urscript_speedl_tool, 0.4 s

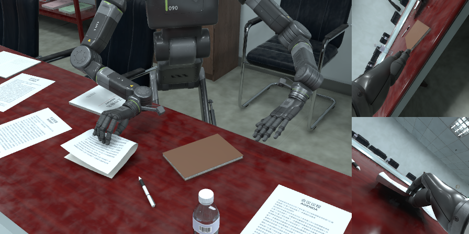R -249 756 1103, -41 67 -62, -37 -74 -56, 0, tips 15 38 125, 21 53 124, 5 53 124, -12 52 120, -32 67 113. L 313 775 1118, -3 95 -30, 85 19 50, 29, tips 56 -104 74, 27 -143 97, 4 -154 102, -18 -145 98, -40 -121 88. Camera 796, -2 52 85, 100 4 0

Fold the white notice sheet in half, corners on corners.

speedl(in_tool([0.000, -0.040, 0.007, 0.00, 0.00, 0.00]), a=5) # right
rq_move(254) # right
set_thumb([0.000, 0.000, 0.000]) # right
set_index([0.000, 0.000, 0.000]) # right
set_middle([0.000, 0.000, 0.000]) # right
set_ring([0.000, 0.000, 0.000]) # right
set_little([0.000, 0.000, 0.000]) # right
speedl(in_tool([0.000, 0.000, 0.000, 0.00, 0.00, 0.00]), a=5) # left
rq_move(177) # left
set_thumb([0.000, 0.000, 0.000]) # left
set_index([0.000, 0.000, 0.000]) # left
set_middle([0.000, 0.000, 0.000]) # left
set_ring([0.000, 0.000, 0.000]) # left
set_little([0.000, 0.000, 0.000]) # left
